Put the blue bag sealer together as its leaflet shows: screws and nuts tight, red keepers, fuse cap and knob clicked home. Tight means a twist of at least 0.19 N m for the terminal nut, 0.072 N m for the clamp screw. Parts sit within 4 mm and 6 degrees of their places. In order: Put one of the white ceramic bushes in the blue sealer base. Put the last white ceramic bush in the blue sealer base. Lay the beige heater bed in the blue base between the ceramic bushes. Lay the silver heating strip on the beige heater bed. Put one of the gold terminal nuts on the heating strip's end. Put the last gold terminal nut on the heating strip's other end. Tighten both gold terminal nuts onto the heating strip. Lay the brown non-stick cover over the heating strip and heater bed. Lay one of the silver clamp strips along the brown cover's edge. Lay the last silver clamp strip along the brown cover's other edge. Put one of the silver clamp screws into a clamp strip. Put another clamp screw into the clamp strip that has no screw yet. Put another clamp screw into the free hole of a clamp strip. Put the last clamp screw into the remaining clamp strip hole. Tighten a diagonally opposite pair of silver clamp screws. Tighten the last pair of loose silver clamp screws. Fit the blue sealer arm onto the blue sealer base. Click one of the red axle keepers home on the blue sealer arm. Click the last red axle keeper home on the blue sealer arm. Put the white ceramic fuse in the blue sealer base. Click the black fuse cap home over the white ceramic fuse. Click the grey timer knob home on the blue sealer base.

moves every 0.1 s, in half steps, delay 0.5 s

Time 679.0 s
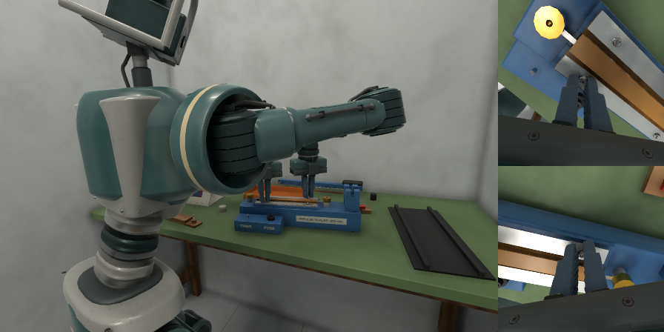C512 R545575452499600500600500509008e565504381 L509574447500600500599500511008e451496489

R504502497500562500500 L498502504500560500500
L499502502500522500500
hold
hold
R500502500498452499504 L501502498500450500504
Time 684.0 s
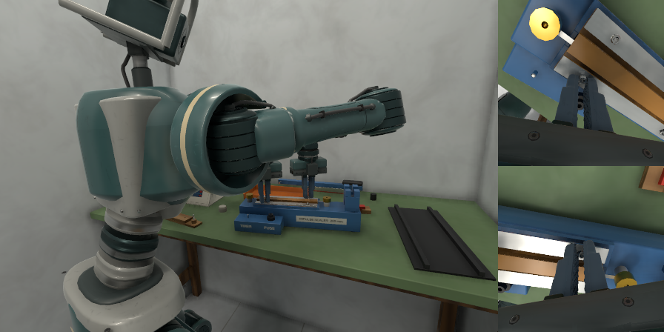C512 R545576452500600501600500502008e565504381 L509574447500600500600500503008e451496489

L499500502500526500500
hold
hold
R502500501499450497504 L501500498502450501504
R498500504499402497500 L504500497502402501500
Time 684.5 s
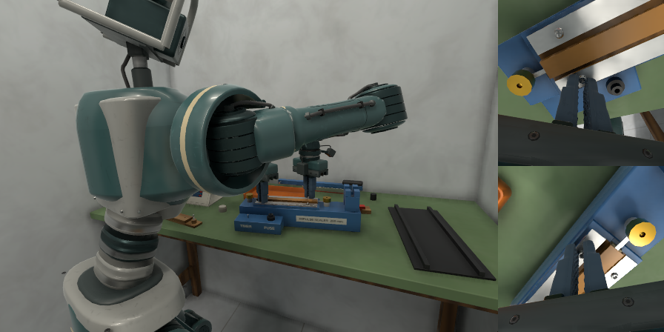C512 R546576452500600501550501413008e565503381 L507574448500600500551499414008e449500491

R495500504500384500500 L505500496500384500500
R494500503500382500500 L505500496498384499500e507486492
R495502502500382500500 L506500497500384500500
R493500501500384500500 L507500499500382500500
R494500499500384500500e500500500 L507500499500382500500
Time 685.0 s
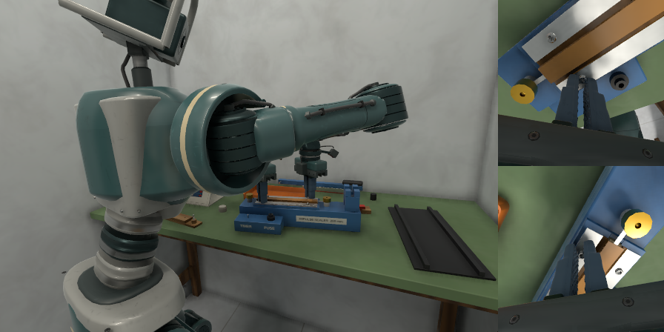C512 R547576452500600501552500414012e565503381 L507574448500600500553500415009e449499491

R494500499500390500500 L506500501500390500500
R496500500500432500500 L504500502500432500500
R498500499500476500500 L502500501500476500500
R500500500 L500500500
R502500501500500500500
